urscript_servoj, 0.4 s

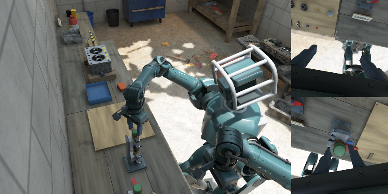R joints 126 13 -104 69 -55 98 22, 485 -51 1050, 0 0 -100, 53 -85 0, 44. L joints 170 52 -132 93 134 -115 33, 329 332 1155, 0 0 -100, 0 -100 0, 110. Torso joints 251. Base. Camera 642 637 1844, -22 -73 -65, -96 29 0
servoj([2.2041, 0.2313, -1.8165, 1.2112, -0.9653, 1.7146, 0.3901]) # right
rq_move(154) # right
servoj([2.9630, 0.9125, -2.3038, 1.6216, 2.3346, -2.0127, 0.5803]) # left
rq_move(0) # left
set_torso([0.251])
set_base([0.000, 0.000, 0.0000])

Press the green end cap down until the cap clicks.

servoj([2.3073, 0.3627, -1.7596, 1.3857, -0.9701, 1.6639, 0.4621]) # right
rq_move(70) # right
